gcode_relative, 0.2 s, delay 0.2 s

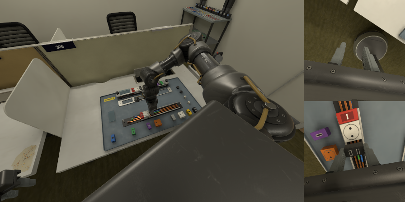R 424 -264 75, 0 0 -100, 96 -28 0, 44. L 359 350 207, 0 0 -100, 0 -100 0, 42. Base. Head -36 53. Camera 110 -44 687, 49 -36 -80, -59 -81 0

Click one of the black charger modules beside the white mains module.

T1 G91 G1 X0.0 Y0.8 Z-10.0 A0.0 B0.0 C0.0 S33.9
